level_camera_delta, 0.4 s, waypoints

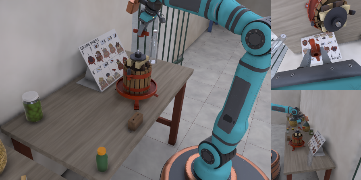R 51 489 1316, -32 93 20, -52 1 -86, 31. Camera 837, 2 55 84, 100 -4 0

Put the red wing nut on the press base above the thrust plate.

R487497403499450501470
